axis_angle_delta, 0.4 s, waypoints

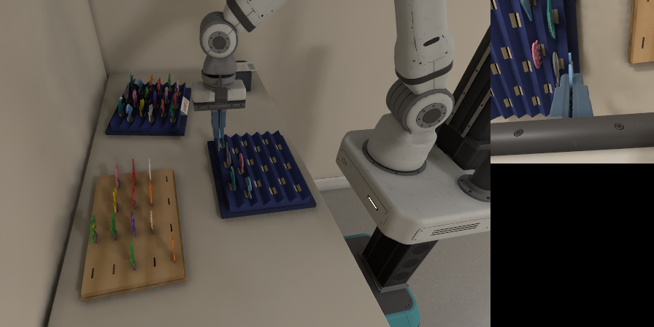R 525 -58 153, 0 0 -100, 100 -1 0, 2. Base. Camera 621 550 590, -20 -73 -65, -97 22 6

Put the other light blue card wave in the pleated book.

position: -5.9 -7.4 -1.0; rotation: -0.06 -0.18 -0.98 0.3; gripper: 0.0
base: 0.0 0.0 0.0
